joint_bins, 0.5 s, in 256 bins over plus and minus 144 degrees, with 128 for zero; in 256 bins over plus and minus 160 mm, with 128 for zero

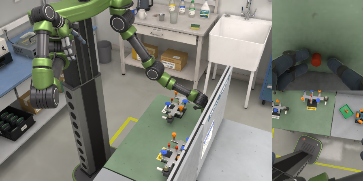R joints 48 81 143 -27 94 -6, 234 -231 1605, 32 22 -92, 47 -88 -5, 126, tips 0 -75 146, 12 74 147, -12 74 147. L joints 19 28 42 -42 -61 -71, 612 462 870, 25 2 -97, -25 97 -5, 28, tips 0 24 146, 12 -22 147, -12 -22 146. Torso joints 812. Base. Camera 1282 -936 2285, -55 57 -61, 74 67 -3

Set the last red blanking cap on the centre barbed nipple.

128 128 128 128 128 128 255 128 128 128 128 128 128 128 128 128 128 128 128 128 128 128 17 128 119 128 128 136 128 128 136 129 128 128 128 128
